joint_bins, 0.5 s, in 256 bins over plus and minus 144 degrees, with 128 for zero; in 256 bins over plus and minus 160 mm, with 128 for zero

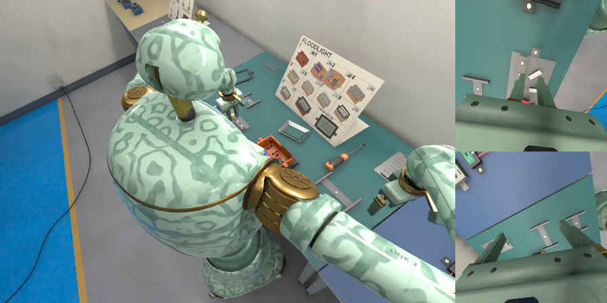R joints 59 98 -62 129 118 -95 3, 310 -425 189, 0 1 -100, -85 53 0, 110. L joints 86 55 -101 122 100 -90 -11, 383 230 98, 1 -1 -100, -96 29 -1, 24. Torso joints 345. Base. Camera -97 -331 855, 34 49 -81, 65 -74 -18

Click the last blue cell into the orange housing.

128 128 128 128 128 128 128 255 126 140 131 120 131 131 106 56 128 128 128 128
